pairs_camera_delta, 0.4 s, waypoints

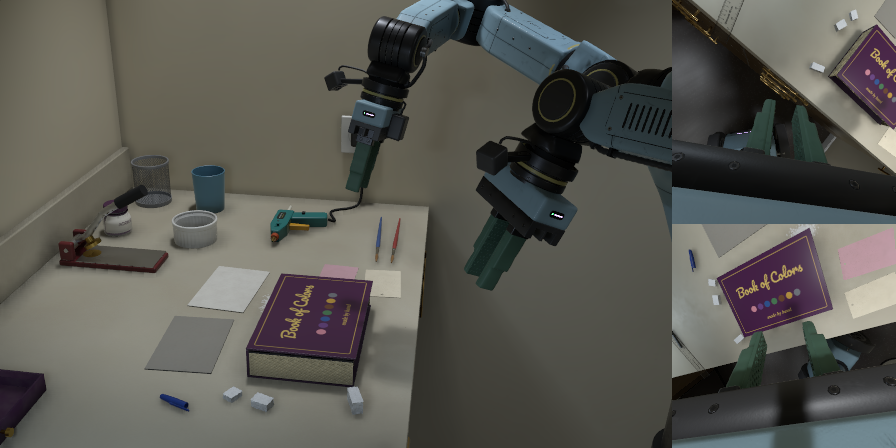R 34 -65 1115, -26 93 25, 28 -18 94, 40. L 168 55 844, -41 85 34, -30 -47 83, 20. Camera 638, 1 -91 -41

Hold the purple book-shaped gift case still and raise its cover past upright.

R: position x=-7 y=+61 z=+11 rotation rx=-8.6 ry=+25.3 rz=+17.0 | L: position x=-24 y=+45 z=+63 rotation rx=-3.1 ry=+3.7 rz=+15.4
